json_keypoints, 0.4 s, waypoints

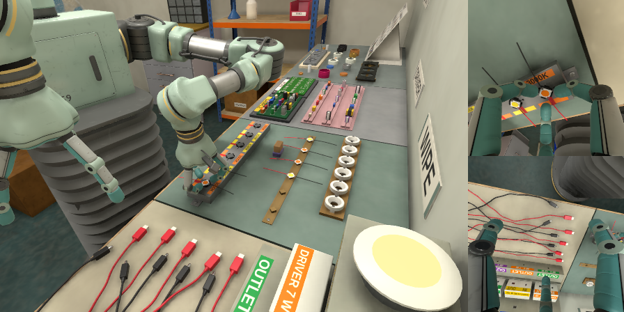R 433 -133 224, 0 0 -100, 0 100 0, 142, tips 0 -82 147, 71 41 147, -71 41 147. L 379 139 33, -5 13 -99, 33 -93 -14, 28, tips 0 22 132, 19 -11 133, -19 -11 133. Base. Camera 837 -156 470, -62 55 -56, 69 72 -6
{"right": {"points": [433.3, -133.1, 343.5, 432.6, -214.0, 223.4, 433.1, -51.9, 223.6], "thumb": [0.0, -81.8, 146.7], "index": [70.7, 40.8, 146.7], "middle": [-70.7, 40.8, 146.7]}, "left": {"points": [384.5, 122.7, 151.5, 386.9, 116.3, 29.3, 370.8, 161.1, 36.1], "thumb": [0.0, 22.3, 132.1], "index": [19.1, -10.9, 132.7], "middle": [-18.9, -11.0, 132.6]}, "base": [0.0, 0.0, 0.000]}

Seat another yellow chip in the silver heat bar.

{"right": {"points": [433.2, -132.7, 343.6, 432.6, -213.6, 223.6, 433.0, -51.5, 223.7]}, "left": {"points": [468.8, 259.9, 168.4, 474.2, 243.2, 47.1, 459.2, 290.2, 50.0], "thumb": [0.0, 22.5, 132.2], "index": [19.8, -11.7, 132.2], "middle": [-19.6, -11.0, 132.6]}, "base": [0.0, 0.2, 0.000]}
